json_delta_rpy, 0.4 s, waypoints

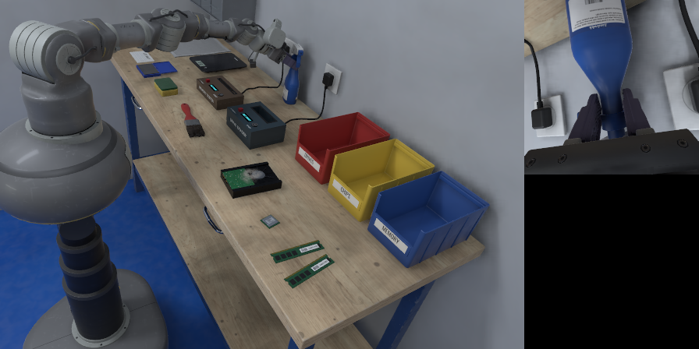R 850 219 1053, 83 -26 -50, 30 95 0, 32. Camera -19 -933 1611, 45 66 -60, 86 -50 10

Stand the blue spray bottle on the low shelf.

{"arm": {"position": {"x": -6.2, "y": -0.4, "z": 29.8}, "rotation": {"roll": 0.0, "pitch": -0.1, "yaw": 0.1}, "grip": 0.00}}
